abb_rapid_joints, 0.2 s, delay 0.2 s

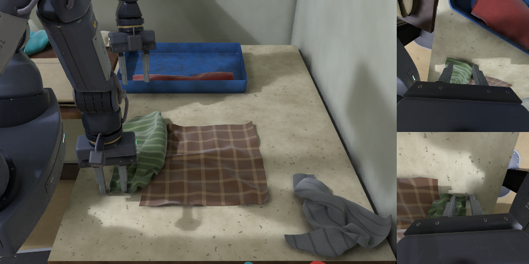R joints -22 43 5 132 -57 25 -9, 292 -70 17, 0 0 -100, -100 -3 0, 32. L joints 10 16 -7 125 0 38 -93, 343 244 97, 1 -30 -95, 97 24 -6, 46. Torso joints 489. Base. Camera 398 -712 611, 9 80 -59, 99 -11 0
T_ROB_R: MoveAbsJ [-22.3,43.1,4.8,131.8,-57.2,25.4,-9.1], vmax, fine, tool0;
T_ROB_R: g_MoveTo 31.9;
T_ROB_L: MoveAbsJ [10.5,16.1,-7.3,124.5,-0.4,38.0,-93.1], vmax, fine, tool0;
T_ROB_L: g_MoveTo 46.4;
Set_torso [489.1];
Set_base [0.0,0.0,0.0];

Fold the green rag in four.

T_ROB_R: MoveAbsJ [-22.6,43.5,4.2,131.9,-57.9,24.8,-8.6], vmax, fine, tool0;
